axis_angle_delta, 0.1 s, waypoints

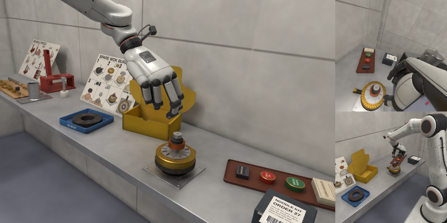R 578 -349 1033, 25 -8 -97, -28 -96 1, 50, tips 20 31 177, 34 103 178, 9 102 178, -14 57 90, -31 56 80. Camera -5 -717 1285, 80 49 -36, 54 -84 7

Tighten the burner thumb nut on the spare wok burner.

position: -1.5 1.1 1.0; rotation: -0.25 -0.97 -0.04 4.6; gripper: 5.1; thumb: 0.0 -0.1 0.0; index: 0.0 0.0 0.0; middle: 0.0 0.1 0.0; ring: 0.0 0.0 0.2; little: 0.0 0.0 0.1
